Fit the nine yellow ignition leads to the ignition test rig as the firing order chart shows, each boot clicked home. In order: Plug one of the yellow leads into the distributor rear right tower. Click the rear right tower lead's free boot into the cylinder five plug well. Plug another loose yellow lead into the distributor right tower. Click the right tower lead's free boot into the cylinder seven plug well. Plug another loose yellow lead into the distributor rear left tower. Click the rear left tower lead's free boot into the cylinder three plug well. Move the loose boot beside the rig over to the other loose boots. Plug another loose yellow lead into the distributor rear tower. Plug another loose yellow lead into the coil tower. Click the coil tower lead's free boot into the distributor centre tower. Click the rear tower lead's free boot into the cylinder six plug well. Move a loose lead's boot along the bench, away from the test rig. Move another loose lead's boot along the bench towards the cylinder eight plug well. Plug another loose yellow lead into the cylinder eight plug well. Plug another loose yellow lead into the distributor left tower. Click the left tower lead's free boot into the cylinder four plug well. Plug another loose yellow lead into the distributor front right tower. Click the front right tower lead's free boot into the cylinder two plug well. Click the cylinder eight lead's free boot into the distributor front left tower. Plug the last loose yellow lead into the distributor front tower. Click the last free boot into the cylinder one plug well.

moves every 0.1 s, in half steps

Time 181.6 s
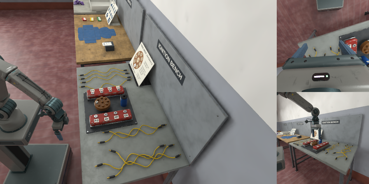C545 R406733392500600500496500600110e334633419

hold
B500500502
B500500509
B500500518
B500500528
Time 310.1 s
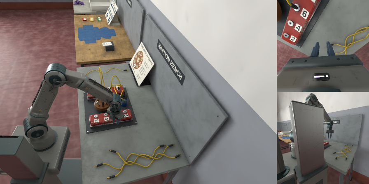C545 R482753422498600499579501439024e412643417

R494540422464586536500e572560544
R491552423470586541500
R490566421479586546500
R491578423487584547500
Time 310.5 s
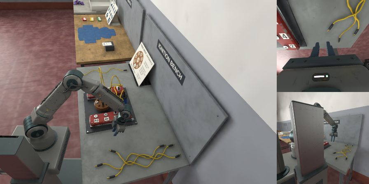C545 R480763406463592490525500403024e431659423

R491586432495576544500
R493590444501560536500e591612464
R494584464503540521500e565596479
R496572485500518509500e537572501
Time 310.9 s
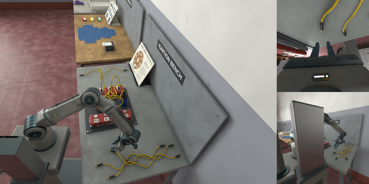C545 R479782394440579512479500402024e451682416

R497546497499506502500e517544510
R500520500e505518509
R500504500
hold
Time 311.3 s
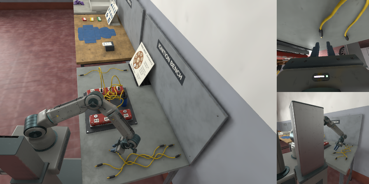C545 R479788393440578514477499403024e453688418

hold
R501520503503500503500
R500542504503502508500
R500548504501504507500
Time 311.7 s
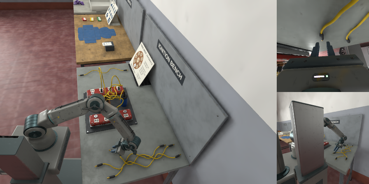C545 R479792394437577515476500403024e455693417

R500540504500502504500
R499532502501502503500
R500526500
R500514500
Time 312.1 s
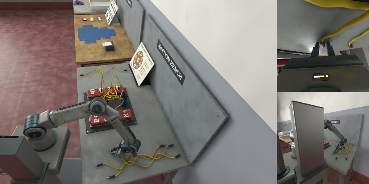C545 R479800394436575517475499403024e458699416

hold
hold
R499504502500500500476
hold
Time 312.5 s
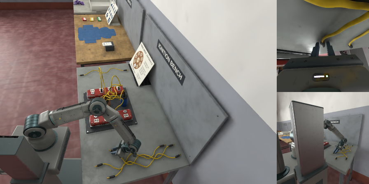C545 R479800394436575517475500403014e458700416

hold
hold
R495488502498498499500
R488458503499496497500
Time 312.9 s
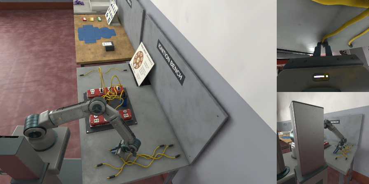C545 R478798394436575516475499403013e457699416

R467438509500490496500
R435438517498482495500
R412446519499472493500
R402452517499464493500
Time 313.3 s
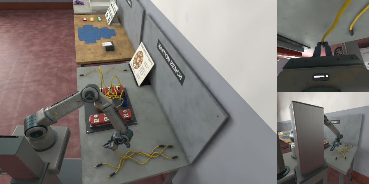C545 R464786398438579506491500400013e447681425

R414452487499456493500e430416534
R441452442498444495500e445430510
R464454409499436497500
R479458396501434498500
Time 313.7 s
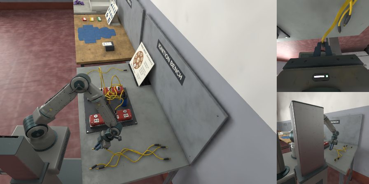C545 R451776385445581481533500405013e435666429

R493470396500440500500
R510488401497446501500
R529510412497454503500
R539526423497462503500e533530484
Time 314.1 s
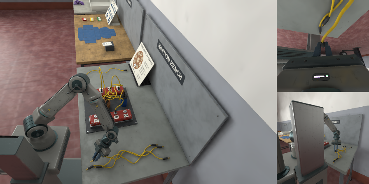C545 R454775365454580461565500424013e434663426

R546536428495466502500e541538483
R547538431494468504500
R544540437495470502500
R542544442497472503500
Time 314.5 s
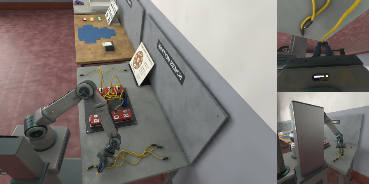C545 R464784351463577449580499441013e443672422

R532546453497478501500
R520548472498488499500
R508536488
R502516496500498500500
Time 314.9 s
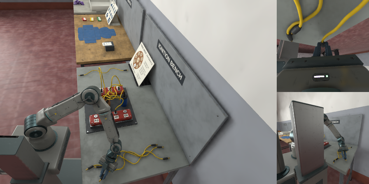C545 R467792345466576445585499447013e449681421

hold
R499500502
hold
R498508504
R497524507
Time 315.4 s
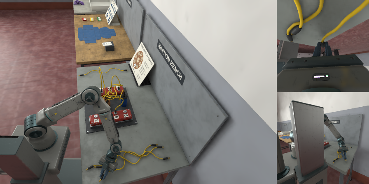C545 R467792345467577445585499448013e449682421

R497532512
R497534512
R497524507
R498510504
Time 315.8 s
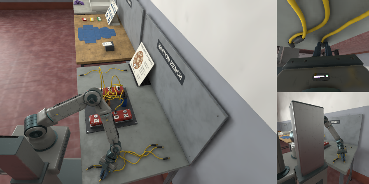C545 R467799348467576445585499448013e451687423

hold
R500500500
hold
R500500500500500500510
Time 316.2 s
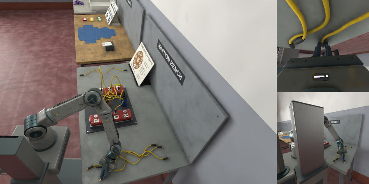C545 R467800348467577445585499448014e451687423

hold
hold
hold
R500484500
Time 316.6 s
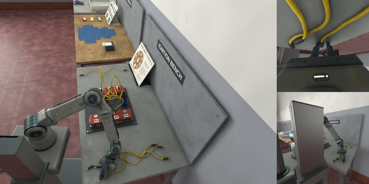C545 R467800348467576445585499448023e451687423

R501456498e484466497
R506434501501496498500e472444494
R518426504503490497500
R546432510514474493500
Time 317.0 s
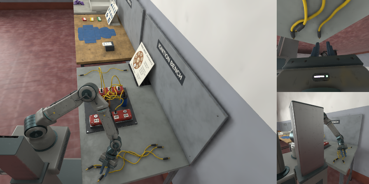C545 R470786349471579445588499453023e445676422

R581444519529454489500
R607458526543438489500
R618472530548430491500
R626482531548428496500
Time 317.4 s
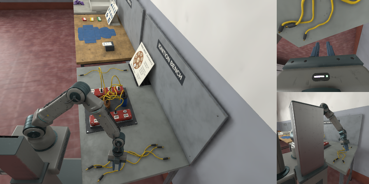C545 R489778353496592462600501491023e438661405

R626488533544428500500
R625494535535428505500e527532392
R623498538524426506500e541556420
R624500541512426503500e546568453
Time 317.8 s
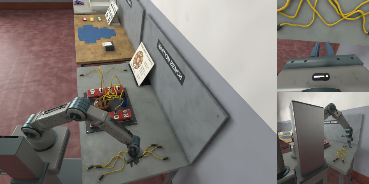C545 R520776362507599489586500551023e444666383

R621504542502428496500
R621506544491428487500
R621506544484426477500
R621508548483426466500
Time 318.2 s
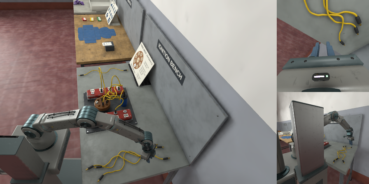C545 R546776371524596489546499589023e453681382

R619514548485428456500
R616522549487430450500
R612534549495432449500
R591544541499444458500
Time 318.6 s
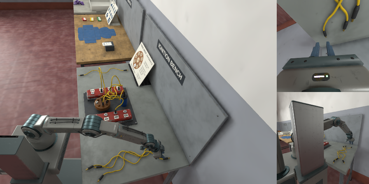C545 R571782381557582504496498600023e457693378

R562548524502462472500
R533538515502478486500
R513520506
hold
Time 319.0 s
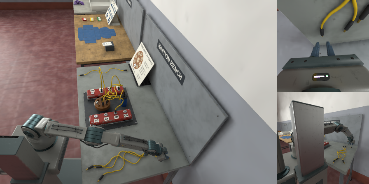C545 R577787384563576513482499598023e460707371

hold
hold
hold
hold
R499502502
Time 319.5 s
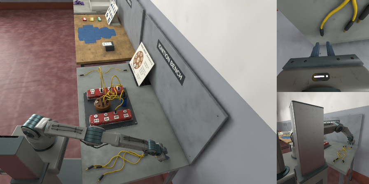C545 R577788384563576513482498598023e460707371

hold
hold
R498500499
hold
R500504500
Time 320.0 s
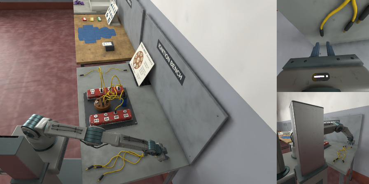C545 R577788384563576513482498598023e460707371

R500522500499502497500
R501542498
R501546498499502497500
R503540499499502497500
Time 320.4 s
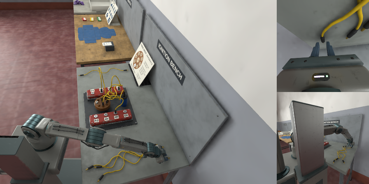C545 R577796383565575511483499599023e461712372

R502532501
R499528502498500499500
hold
R500504500
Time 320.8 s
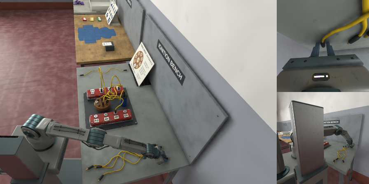C545 R577800384565575511483500599023e462716373

hold
hold
R500504500500500500477
hold
hold
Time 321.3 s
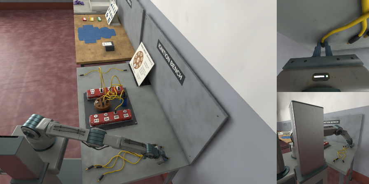C545 R577800384566575511483500599014e461716373

hold
R499490502
R499462506500496500500
R496436524500488500500
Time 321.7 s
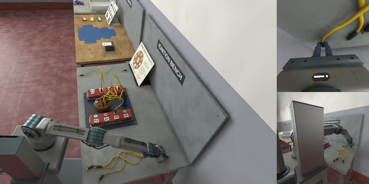C545 R577795385565575512481501598014e461713373

R488432550500478500500
R484438574500468500500
R483444587500462500500
R477454589500460500500e493492481
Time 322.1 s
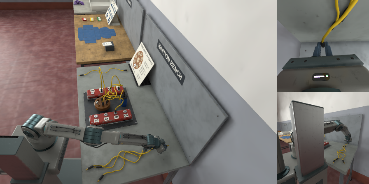C545 R574782401561575527458501591014e459705370

R472470586502460501500
R466492579502464501500
R461514572500468500500
R457528566500470500500
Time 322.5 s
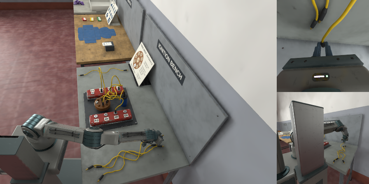C545 R566782418551575542436501577014e459706367

R457532562499472502500
R457534562499472502500
R458534564500472500500
R460536559502474501500
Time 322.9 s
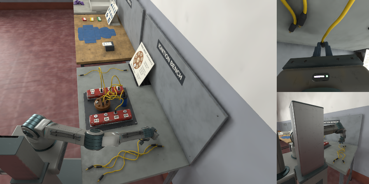C545 R558789430542575550423501563014e459710367

R463538551500476500500
R471542540500482500500
R483544523500490500500
R494534508
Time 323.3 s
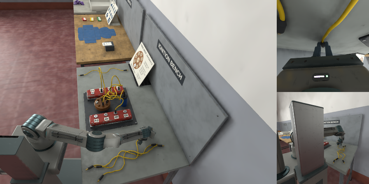C545 R552799439535575556415501552014e461718369

R497518501
hold
hold
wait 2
R500498500
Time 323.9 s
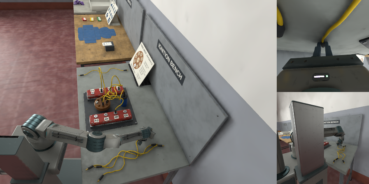C545 R552800439535575556415501552014e461719369

R503496499
hold
hold
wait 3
R500500500500500500510
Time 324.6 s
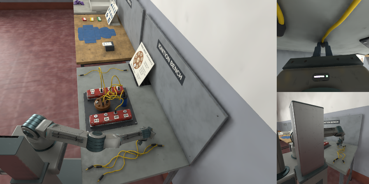C545 R552800439535575556415501552014e461719369

hold
hold
hold
R500492500
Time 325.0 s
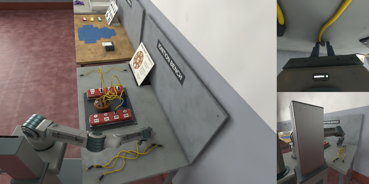C545 R552800439535575556415501552024e461719369

R499470502
R498450499
R502440495500504500500
R510438483500516500500
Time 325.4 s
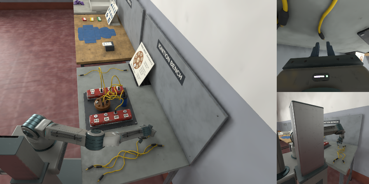C545 R552791438536575555415501553024e460712368

R522442462499538502500
R534450439499560502500
R543470425499574502500
R546494418499580502500
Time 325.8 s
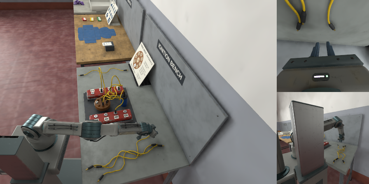C545 R558781428551576540438500578024e457693375

R547518416499580502500
R543530425497572501500
R532532449498552499500
R520528472498532499500
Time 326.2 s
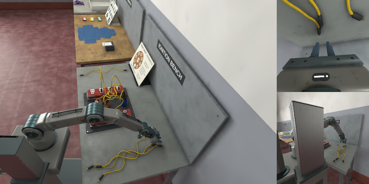C545 R567785411564577508488500599024e458692398

R507520485
R502508496498504499500
hold
hold
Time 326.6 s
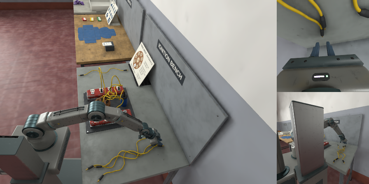C545 R569788408565576501498500600024e458694402

hold
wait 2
R499502502
hold
hold
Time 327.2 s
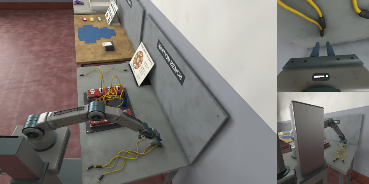C545 R569788409565576501498500600024e458694403

R501520498501502498500
R502542496501504498500
R503548499
R503538499499502497500
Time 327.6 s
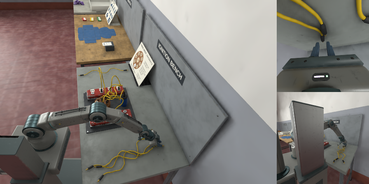C545 R569795408565576500499500600024e460699404

R501530498
R498526499
R500514500
hold
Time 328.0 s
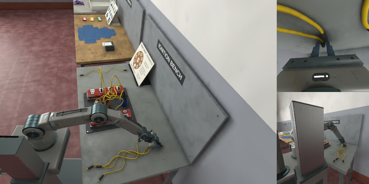C545 R569800408566575500500500600024e461703405

R500504500
R500502500
hold
hold
hold
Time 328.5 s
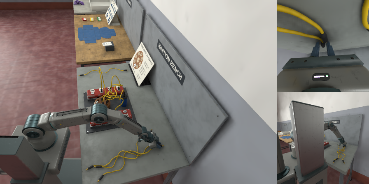C545 R569800408566575500500501600024e461703405

R503500499
R504498500
hold
hold
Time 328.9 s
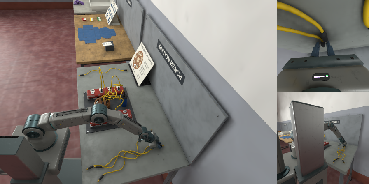C545 R570800408566575500500501600024e461704405

hold
R500500500
R500500500500500500476
hold
hold
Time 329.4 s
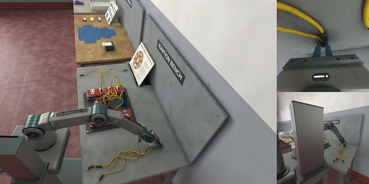C545 R570800408566575500500501600014e461704405

hold
R500494500
R499470502
R497444503500502500500
R487428514500508504500
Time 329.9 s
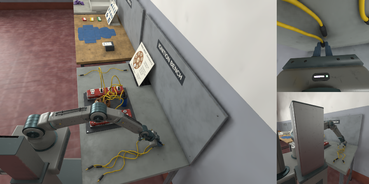C545 R570794408566575499501500600014e460699405

R477426527501514512500
R461426546502524521500
R447428559501532527500
R436432568504536530500
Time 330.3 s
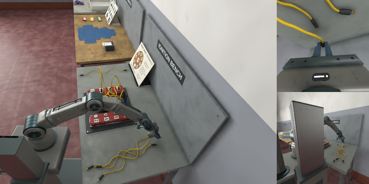C545 R562778417555583491517500599014e453687417

R427442568508538535500
R416458563513538543500
R407470563519538550500
R404480562524536553500
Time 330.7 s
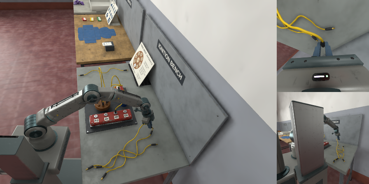C545 R544768432525596488544500590014e448683424

R400484560531536553500
R399484562536536551500
R402486565539534550500
R408498572546528554500
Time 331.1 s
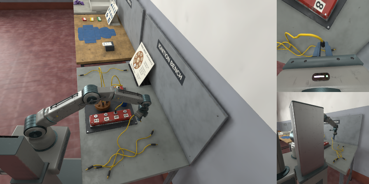C545 R523765445488599511566499575014e449681420

R416508578553524557500
R422516581556520556500
R429516580555516549500
R441514568542512534500
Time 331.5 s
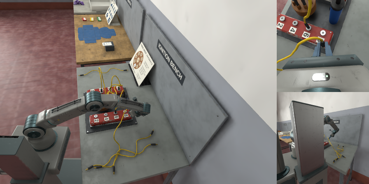C545 R506767463458575550576500565014e454687412

R454512554524508520500
R462510544511504509500
R469510539
R483506523
